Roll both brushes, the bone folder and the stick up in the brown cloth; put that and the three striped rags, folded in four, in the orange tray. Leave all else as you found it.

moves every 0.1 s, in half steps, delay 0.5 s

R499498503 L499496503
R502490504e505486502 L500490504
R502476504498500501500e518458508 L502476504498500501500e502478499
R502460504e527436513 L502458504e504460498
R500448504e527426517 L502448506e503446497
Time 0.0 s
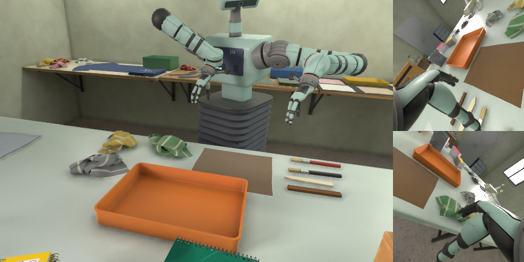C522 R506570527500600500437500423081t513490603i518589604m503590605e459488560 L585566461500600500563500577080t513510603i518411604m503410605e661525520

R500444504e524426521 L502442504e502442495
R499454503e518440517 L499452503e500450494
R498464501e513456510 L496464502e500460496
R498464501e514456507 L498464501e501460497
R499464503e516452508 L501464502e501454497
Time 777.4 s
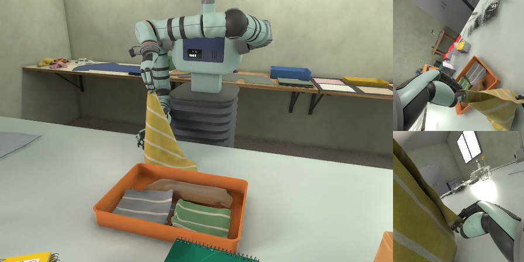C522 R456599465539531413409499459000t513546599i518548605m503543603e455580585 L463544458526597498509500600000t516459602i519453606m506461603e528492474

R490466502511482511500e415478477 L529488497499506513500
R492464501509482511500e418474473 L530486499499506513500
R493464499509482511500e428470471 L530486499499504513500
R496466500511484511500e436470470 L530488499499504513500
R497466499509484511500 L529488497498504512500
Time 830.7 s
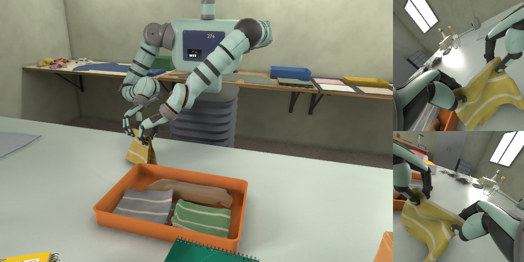C522 R443589472521591464424492436000t516537602i518550605m504547605e415571565 L458587451481597514584509553000t514465603i518452605m504455604e540498468

R521486476494476502500 L537488491494478502500
R524488473495474504500 L540490488497476503500
R525490470495474504500 L540492488498474505500
R525490466496474502500 L540492488498474505500
R524490464496476502500 L540494488497476503500
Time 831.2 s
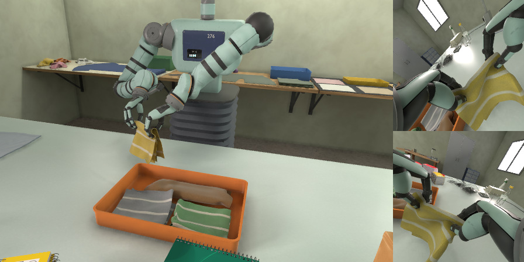C522 R446581469525589462433488427000t516537602i518550605m504546605e410568561 L464581450480598504576513563000t513465603i518452605m505455604e548494466

R522494465495478504500 L538496487495478504500
R520496466495478504500 L533498486494478502500
R522498463494480502500 L532498483494480502500
R521498461494482500500e497480462 L530500479494482502500
R522500459494482502500e499478461 L528502473494482502500
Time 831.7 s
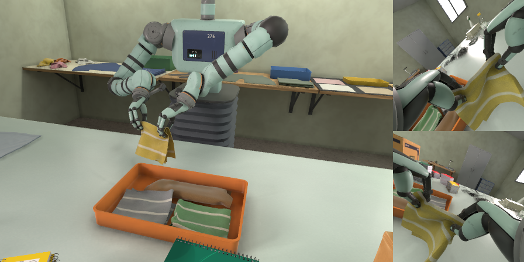C522 R453579460531588465453483414000t516537602i518550605m504546605e406562553 L474579446477597496559517579000t513465602i518452605m505455604e559497465

R518504456494484502500e506482461 L526506468494484502500
R515506453494486500500 L520506466494486500500
R509506453494488500500 L514506466496488500500
R500506457 L504508464496492500500e489510500
R491508458496498500500 L496510463494498502500e483512501
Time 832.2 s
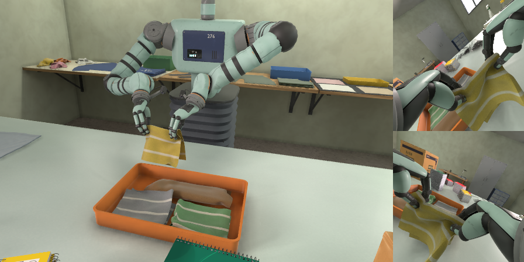C522 R459579450535588468471478407000t517537602i518550605m504546605e405557543 L483578441475596487542523588000t513464602i518452605m505455604e566500464

R489512457 L490512461494500502500
R487514458496500502500 L490514459
R487514458494500502500 L489514457496500500500
R487512458 L489512457
R489508457496500502500 L490508459496500502500
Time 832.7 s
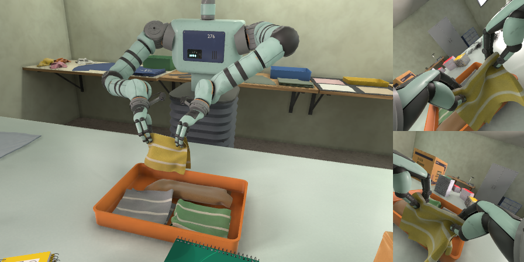C522 R462581437538587468482473405000t517537602i518550605m504546605e407553534 L487581431476595480531527591000t513464602i518452605m505455604e567504464

R489506457494502500500 L491506458494500502500e473514502
R488506460 L490504459
R488504461496500502500 L490502461496500500500
R491502467496500502500 L492500469
R493500479 L494500481496500502500
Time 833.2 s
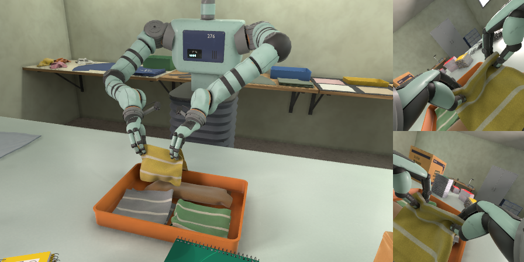C522 R459585425538586466483470406000t517537602i518550606m504546605e411550526 L484585418476594477531530590000t513464602i518452605m505455604e562509465

R496498491 L498498490
hold
hold
R499496503
hold
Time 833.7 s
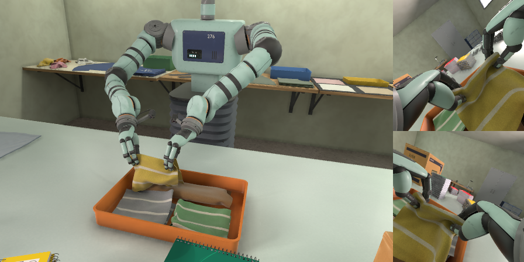C522 R457587413537585463484467407000t517537602i518550606m504546605e416547519 L481587407475593474530533589000t513464602i518452605m505455604e555512466

hold
hold
hold
hold
R502494504498500501500
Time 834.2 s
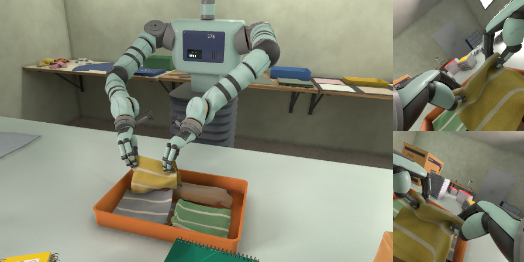C522 R456588411537585463483466407000t517537602i518550606m504546605e417546518 L481587405474593473530534589000t513464602i518452605m505455604e554513466

Re494504496 L503494501e498502496
R502494504e487510495 Le503502492
Re484520493 L501496502e506506489
Re482524494 L501494502e507504486
Re482528492 Le509506485
R499492503e479530491 Le510508483
Re480532489 Le510508483
Re480532489 Le508510484
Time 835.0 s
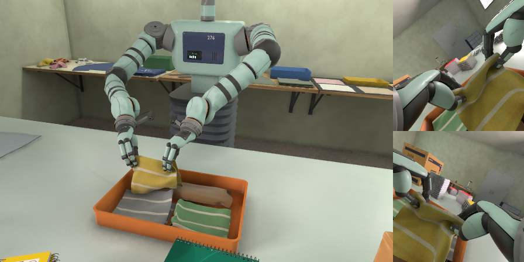C522 R456588412536585462483466408000t517537602i518550606m504546605e416547517 L481587405474593473530534589000t513464602i518452605m505455604e555513465

R501494502e482530488 Le509510485
Re484528487 Le507510486
R501494502e487524488 L501496502e506510489
R501496502e489520489 L501498502e503510490
R502498504e492516490 Le501510493
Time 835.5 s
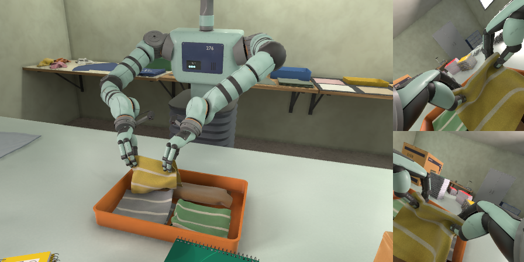C522 R456587412536585462483466407000t517537602i518550606m504546605e410556516 L481587406474593473530535589000t513464602i518452605m505455604e558515461

Re495512493 L502500504
hold
L503496501
hold
hold
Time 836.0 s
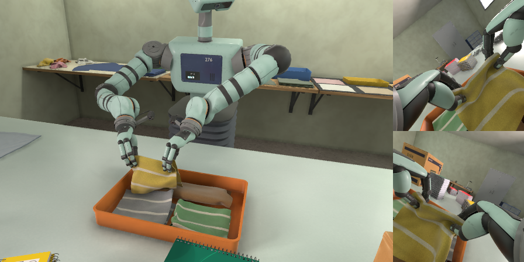C522 R456587411536585462483466408000t517537602i518550606m504546605e406564513 L481587405474593473530535589000t513464602i518452605m505455604e561517457

hold
hold
hold
hold
hold
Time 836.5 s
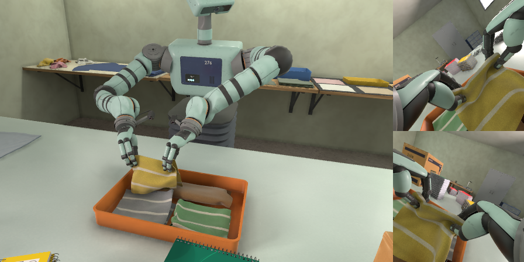C522 R456587412536585462483466408000t517537602i518550606m504546605e405565513 L481587405474593473530535589000t513464602i518452605m505455604e562518457

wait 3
R498498494502500499500 L500500496502500499500
R495500489 L497502488
R495504483502500499500 L496506480502500499500
R495506476504500498500 L495510476504500498500
R491508473506500498500 L493510473506500498500
R491508473504500498500 L495510472504498498500
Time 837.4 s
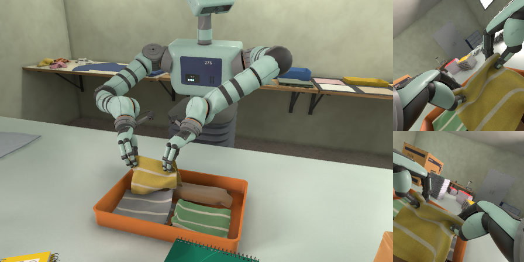C522 R456588412536585462483466408000t517537602i518550606m504546605e405565513 L481587405474593473530534589000t513464602i518452605m505455604e562518457

R492510475504500498500 L494510474504498498500
R492510475504500498500 L495514476504500498500
R492514475504500498500 L496516474504500498500e465516504
R495516476504500498500 L496520476506500498500e461518505
R493518477506502500500 L495520478506500498500e461522505
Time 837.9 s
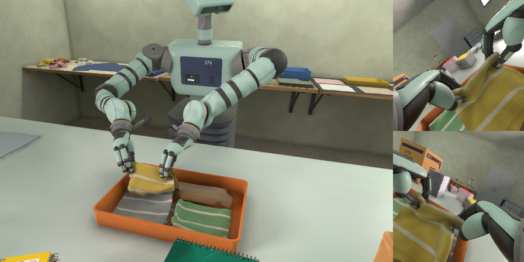C522 R454590406538586465483469406000t517537602i518550606m504546605e407562509 L479590399476594476531531590000t513464602i518452605m505455604e557519457

R493520479506502500500 L495520478504500498500e460528508
R494522481504500498500 L496524480504500498500
R495522483504500498500 L497524482506498498500
R496522484506500500500 L498524484506498498500
R495520487506500500500 L498520486504500500500
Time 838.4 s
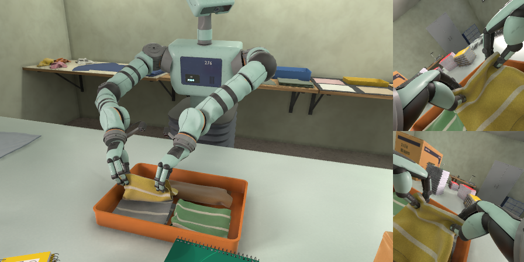C522 R452595398539587469483474405000t517537602i518550606m504546605e413559503 L477595392477595481531526592000t513464602i518452605m505455604e550523457

R496514491506500498500 L499516492504500500500
R498510496504502498500 L501512497504500498500
R501502502502502499500 L503506501
L502500506
hold
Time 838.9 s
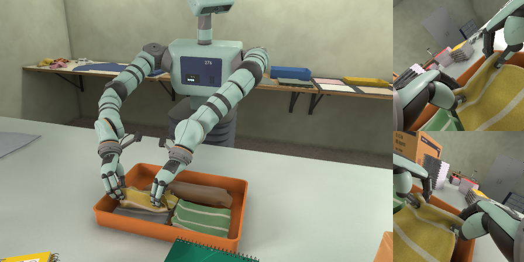C522 R451602392540588474483480404000t517537602i518550606m504546605e422557497 L476602385479597486531520593000t513464602i518452605m505455604e540531460

hold
hold
hold
Lt505471483
Rt499519490i499481491m500493496 Lt503479489i498517492m499507496
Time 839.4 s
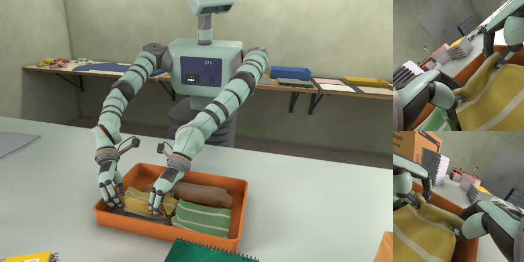C522 R450605390541588477482483403000t517537602i518550606m504546605e429556494 L475605383479597489532517593000t513464602i518452605m505455604e537538462

Rt497503499i500492497m500500499 Lt501495498i499506498m499500499
Rt496491502i500501499m500505500 Lt499507501i498497500m499495500
Rt496489503i501502500m500506501 Lt499509502i496494501m500494501
Rt496489502m500505501 Lt500510502i497495500
Ri500503500m500504500 Li499496500m500497500
Rt500496500i500503500m500503500 Lt500504500i500497500m500497500
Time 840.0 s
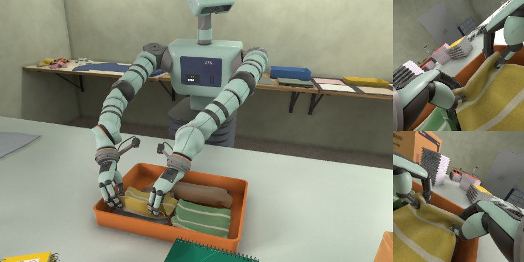C522 R450606390541588477482483403000t516537602i517550605m503546605e429556494 L475605383479597489531517593000t514464602i522454605m504454605e537538462

Lt500502500
hold
Rt500498500i500503500m500502500 Lt500503500i500497500m500497500
Rt500497500i500504500m500503500 Lt500503500i500496500m500497500
Ri500503500m500503500 Li500497500
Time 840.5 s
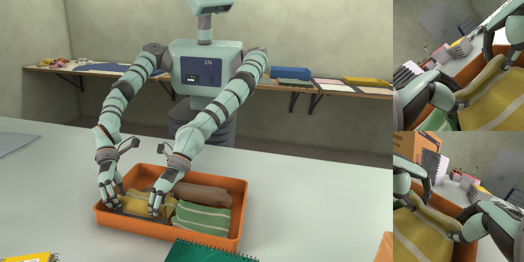C522 R450605390541588477482483403015t512525605i518552605m503553605e429556494 L475606383479597489531517593015t513475604i517447605m503448605e537538462

hold
hold
hold
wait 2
R502494506494500502500t500499500i500501500m500501500 L504494505494498502500t500501500i500499500m500499500
R502494504489500505500 L504494505488498503500
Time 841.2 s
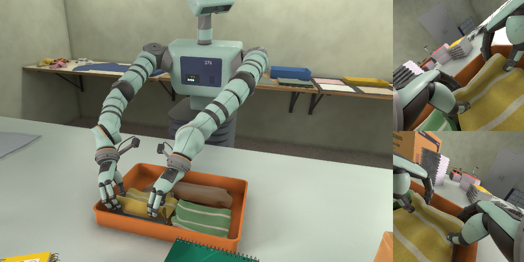C522 R450605390541588477482483403024t513521604i518558605m503558605e429556494 L475605383479597489531517593023t513479604i518442605m503443605e537538462

R500492504484500504500 L503494507484500504500
R502490506481500506500t500499500 L503494507483500505500t500501500e515498494
R502492506479500507500 L503494507483500505500e527516493
R502490504480500504500 L503492503481500506500
R503488503482500503500 L503490501481500506500
R503488501484500504500 L501490502484500504500
R503488501488500503500 L500488500488500503500
